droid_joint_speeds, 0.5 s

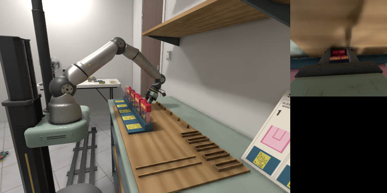R joints -29 50 -19 83 18 80 -1, 505 164 27, -50 -6 -87, 10 -99 0, 53. Torso joints 461. Base. Camera 221 -783 364, 28 93 -26, 96 -28 3

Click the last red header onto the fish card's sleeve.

[0.00, -0.04, 0.00, 0.00, -0.01, 0.04, 0.01, 0.73, 0.000, 0.000, 0.000, 0.000]
